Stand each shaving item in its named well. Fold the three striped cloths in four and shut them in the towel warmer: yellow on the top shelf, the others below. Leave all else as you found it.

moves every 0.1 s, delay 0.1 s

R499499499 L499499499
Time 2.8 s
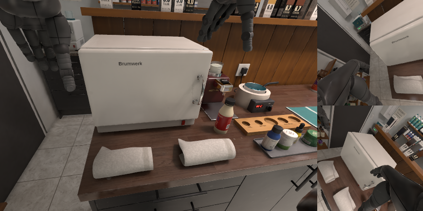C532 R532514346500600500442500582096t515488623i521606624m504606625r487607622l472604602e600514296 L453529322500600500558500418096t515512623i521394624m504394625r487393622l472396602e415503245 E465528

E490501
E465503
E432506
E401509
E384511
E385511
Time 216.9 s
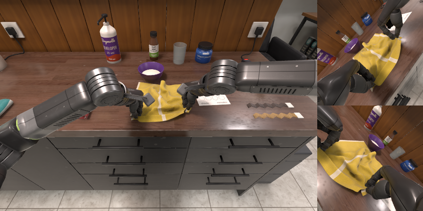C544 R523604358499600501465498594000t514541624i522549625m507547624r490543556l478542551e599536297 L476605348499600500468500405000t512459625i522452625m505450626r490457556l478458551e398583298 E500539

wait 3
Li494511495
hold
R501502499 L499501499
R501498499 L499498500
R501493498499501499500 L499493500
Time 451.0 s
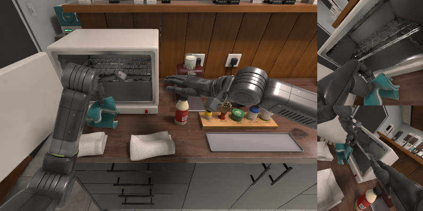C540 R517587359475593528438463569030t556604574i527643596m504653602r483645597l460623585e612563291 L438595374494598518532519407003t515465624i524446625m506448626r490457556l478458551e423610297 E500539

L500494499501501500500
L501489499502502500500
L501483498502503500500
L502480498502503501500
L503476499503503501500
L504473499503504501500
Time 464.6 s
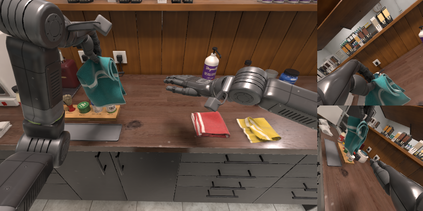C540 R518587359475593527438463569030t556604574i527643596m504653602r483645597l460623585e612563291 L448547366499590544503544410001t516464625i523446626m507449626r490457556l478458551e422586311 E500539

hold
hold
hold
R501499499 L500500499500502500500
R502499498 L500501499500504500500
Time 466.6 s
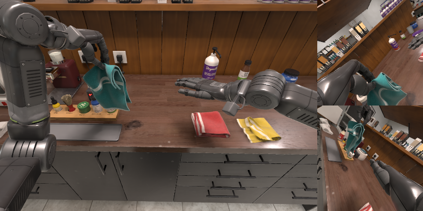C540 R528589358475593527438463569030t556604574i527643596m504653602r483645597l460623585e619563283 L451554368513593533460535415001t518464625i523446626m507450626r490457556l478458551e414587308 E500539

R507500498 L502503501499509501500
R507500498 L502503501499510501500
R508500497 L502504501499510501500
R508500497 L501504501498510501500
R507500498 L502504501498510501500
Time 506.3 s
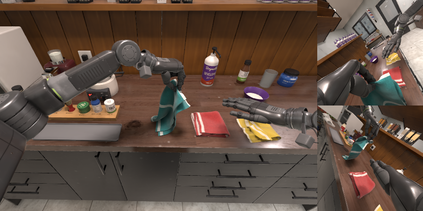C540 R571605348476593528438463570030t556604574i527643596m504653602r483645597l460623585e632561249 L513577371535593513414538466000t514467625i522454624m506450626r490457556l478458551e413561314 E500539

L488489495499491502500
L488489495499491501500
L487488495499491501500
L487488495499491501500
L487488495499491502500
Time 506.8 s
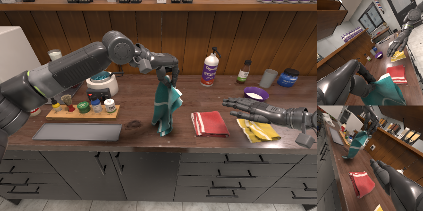C540 R571605348476593528438463570030t556604574i527643596m504653602r483645597l460623585e632561249 L507572369530594517419535453000t514467625i522454624m506450626r490457556l478458551e407555312 E500539

L487489494499491502500
L487489494500491502500e491485495
L487488495500491501500e493485495
L488488495499491501500
L488490495499491501500
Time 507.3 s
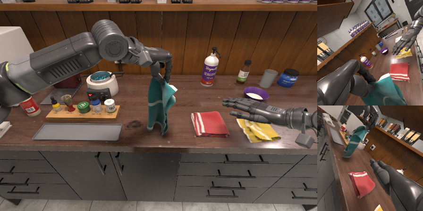C540 R571605348476593528438463569030t556604574i527643596m504653602r483645597l460623585e632561250 L501567367525595520427532440000t513467625i522454624m506450626r490457556l478458551e403549309 E500539

L488491494499491502500
L489493494500491501500
L490495494500491501500
L491498493500491500500
L491498493500491500500
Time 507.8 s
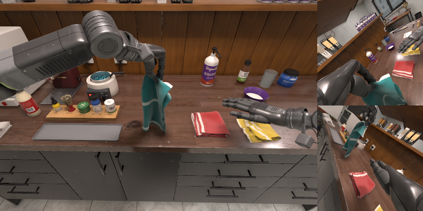C540 R571605348476593528438463570030t556604574i527643596m504653602r483645597l460623585e632561250 L496563365520595523437530429000t513467625i522454624m506450626r490457556l478458551e400544307 E500539

L491500493500491500500
L491499494500491500500
L491500493500491500500
L491499494500491500500
L491499494500491500500
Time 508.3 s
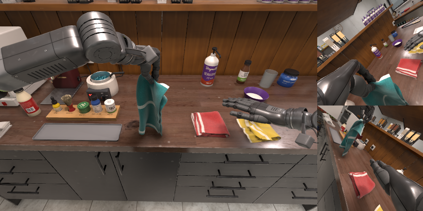C540 R571605348476593528438463569030t556604574i527643596m504653602r483645597l460623585e632561250 L491563362516595525449530419000t513467625i522454624m506450626r490457556l478458551e397543305 E500539

L492499494500492500500e497494497
L493499495500494500500
L495499496500496500500
L496499497500497500500
hold
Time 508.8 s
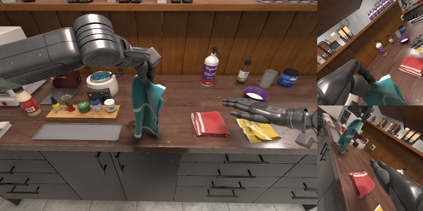C540 R571605348476593528438463569030t556604574i527643596m504653602r483645597l460623585e632561250 L488563360513595527459530414000t513467624i522454624m506450626r490457556l478458551e396541304 E500539

hold
hold
hold
hold
hold
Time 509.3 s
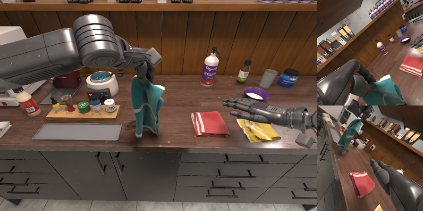C540 R572605348476593528438463569030t556604574i527643596m504653602r483645597l460623585e632561250 L488563359513595527460530413000t513467624i522454624m506450626r490457556l478458551e396541304 E500539

hold
hold
hold
hold
L498501501500501500500
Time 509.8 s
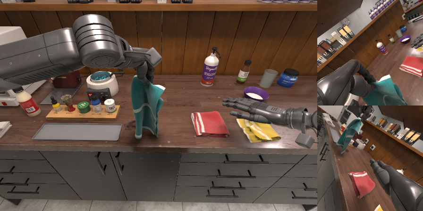C540 R572605348476593528438463570030t556604574i527643596m504653602r483645597l460623585e632561250 L488563359513595527460530413000t513467624i522454624m506450626r490457556l478458551e396541304 E500539

L498503503500502500500
L497505506500504500500
L496506508500506500500
L495507510500507500500
L496509512500508500500
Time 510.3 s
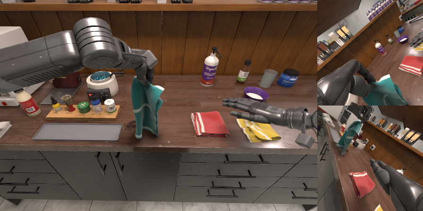C540 R571605348476593528438463570030t556604574i527643596m504653602r483645597l460623585e632561250 L487566362514595526456530416000t513467624i522454624m506450626r490457556l478458551e395543304 E500539

L496512514500506500500
L495515515500504499500
L495515516501501499500
L494515516501499499500
L495515515501498500500
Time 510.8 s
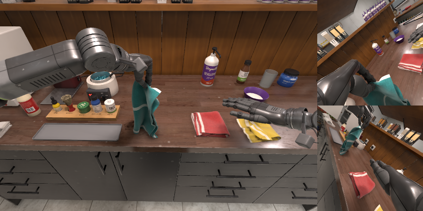C540 R572605348476593528438463569030t556604574i527643596m504653602r483645597l460623585e632561250 L486572369516595525448530420000t513467625i522454624m506450626r490457556l478458551e394548304 E500539

L495516515501497499500
L495516515502497499500e502508502
L494516516501497499500e501506501
L494515516501498500500
L495515516501498500500
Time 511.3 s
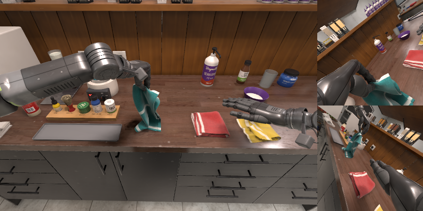C539 R572605348476593528438463570030t556604574i527643596m504653602r483645597l460623585e632561250 L484581378516595527452532418000t513467625i522454624m506450626r490457556l478458551e395553306 E500539

L495517515501497499500
L495515515502497499500
L495515515502497499500
L495515515502496499500
L496516515502495499500
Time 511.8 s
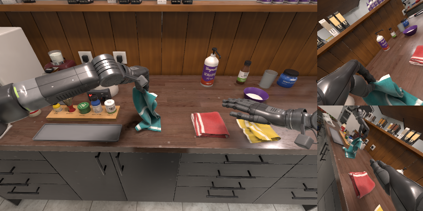C539 R572605348476593528438463570030t556604574i527643596m504653602r483645597l460623585e632561250 L481590387516594530456533417000t513467624i522454624m506450626r490457556l478458551e398558307 E500539

L497516515502494499500
L497516515502493499500
L498515515503493499500
L498515515503492499500
L498515515503492499500
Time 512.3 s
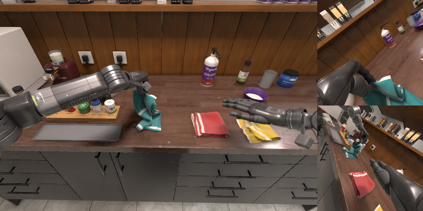C539 R572605348476593528438463570030t556604574i527643596m504653602r483645597l460623585e632561250 L480599395514593534465537414000t513467624i522454624m506450626r490457556l478458551e402564309 E500539

L498516515503492500500
L498517515503492499500e513511505
L498516515503492499500
L498516515503492499500
L499515515503493499500
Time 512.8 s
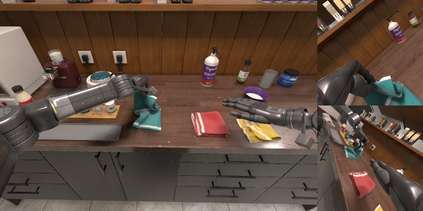C540 R571605348476593527438463570030t556604574i527643596m504653602r483645597l460623585e632561249 L480607403510591540478541411000t513467624i522454624m506450626r490457556l478458551e408570311 E500539

L499515516503493500500
L499516516503494500500
L500515516504494500500
L500515516504494499500
L501514516504494499500
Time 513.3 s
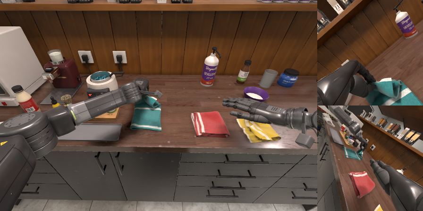C540 R571605348476593528438463570030t556604574i527643596m504653602r483645597l460623585e632561249 L479615412505589545488545412000t512467624i522454624m506450626r490457556l478458551e417577313 E500539

L500515516504494500500
L501514516504495500500
L500512514503495500500
L500510511503496500500
L499507507502497500500
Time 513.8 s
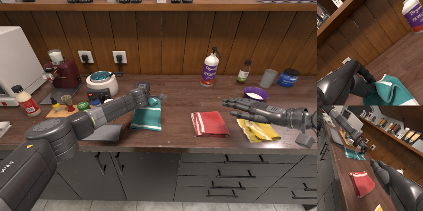C540 R571605348476593528438463570030t556604574i527643596m504653602r483645597l460623585e632561249 L480623421501587550497550414000t512467624i522454624m506450626r490457556l478458551e429582314 E500539

L499505505502498499500
hold
hold
hold
hold
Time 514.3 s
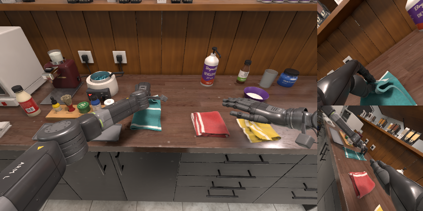C540 R571605348476593528438463569030t556604574i527643596m504653602r483645597l460623585e632561249 L480626424500585552500552415000t512467624i522454624m506450626r490457556l478458551e434584314 E500539

L499499499
hold
L499497498
L499493497
L499488497
L500484496e494490502
L499482495
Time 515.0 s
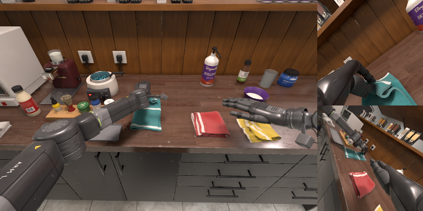C540 R571605348476593528438463570030t556604574i527643596m504653602r483645597l460623585e632561249 L480623423500585552500552415000t512467624i522454624m506450626r490457556l478458551e433583314 E500539

L499480494500501500500
L499479492
L499479489501501500500
L499481486502500500500
L499484483503500500500
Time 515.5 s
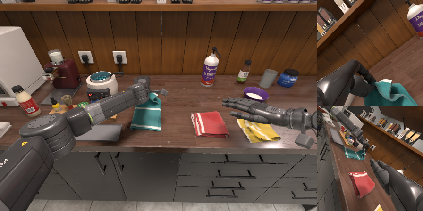C540 R571605348476593528438463570030t556604574i527643596m504653602r483645597l460623585e632561249 L480614419501585553499553415000t512467624i522454624m506450626r490457556l478458551e426579315 E500539

L499486481504500500500
L499489480504500500500
L499490480504500500500e484500496
L500491480504501500500
L500491479504501500500
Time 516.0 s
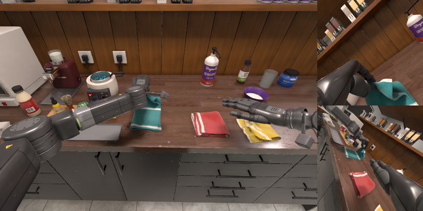C540 R571605348475593528438463570030t556604574i527643596m504653602r483645597l460623585e632561249 L480607410501581559498559419000t512467624i522454624m506450626r490457556l478458551e418579313 E500539

L499492478505500500500
L499496477505500500500
L499500477505500499500
L499503478505500499500e490508493
L500506478505501500500e491508493
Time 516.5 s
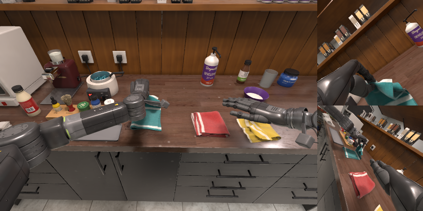C540 R571604348476593528438463569030t556604574i527643596m504653602r483645597l460623585e632561249 L480605400501576565498565424000t512466624i522454624m506450626r490457556l478458551e411582309 E500539

L500506478506501500500e492509493
L500507478505500500500
L500507478505500500500
L499508479506500500500
L499509479506501500500
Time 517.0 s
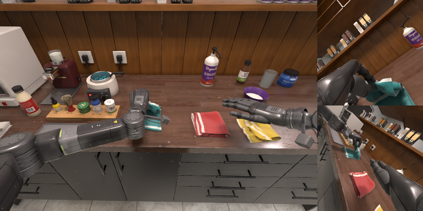C540 R571605348476593528438463570030t556604574i527643596m504653602r483645597l460623585e632561250 L481609389502570572498572431000t512466624i522454624m506450626r490457556l478458551e407587306 E500539

L499511480506501500500
L499512481506500499500
L500514483506500499500e499512493
L500515483506500500500e499511494
L499516483506500500500
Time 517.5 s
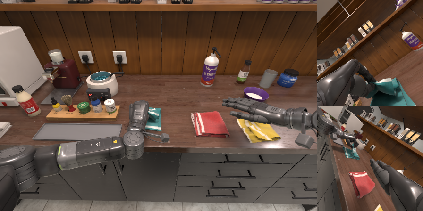C539 R571605348476593528438463569030t556604574i527643596m504653602r483645597l460623585e632561250 L481615380503562579497579439000t512466624i522454624m506450626r490457556l478458551e404594301 E500539

L499514485505500500500
L499512488505500500500
L500509490504501500500
L500507492
L499503495502500499500
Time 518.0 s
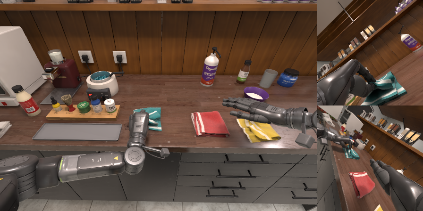C540 R571604348476593528438463569030t556604574i527643596m504653602r483645597l460623585e632561250 L481621374503555583497584445000t512466624i522454624m506450626r490457556l478458551e404599298 E500539

hold
hold
L499499500500500500500
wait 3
L499500498
L499503497
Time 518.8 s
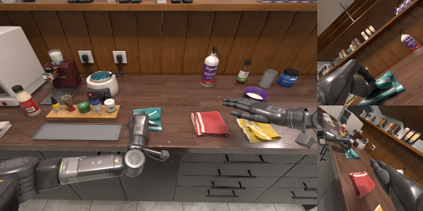C540 R571604348476593528438463570030t556604574i527643596m504653602r483645597l460623585e632561250 L481622374503554584497584446000t512466624i522454624m506450626r490457556l478458551e404601297 E500539

L499504497
L499504497
L499502498
hold
hold
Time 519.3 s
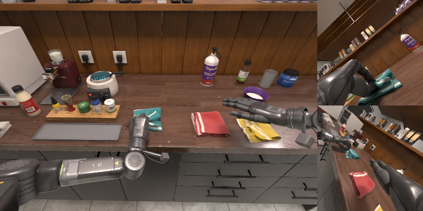C540 R571604348476593528438463569030t556604574i527643596m504653602r483645597l460623585e632561250 L481624373503554584498584446000t512466624i522454624m506450626r490457556l478458551e404602296 E500539

hold
hold
hold
L499500499
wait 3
Lt506471488i497510495m499513492r499500501l500500501
Lt504487495i501496500m500498496r500501502l501502502
Lt503507499i502478501m501482499r500502505l501503505
Lt503515501i501475501m501478500r500502508l501502507
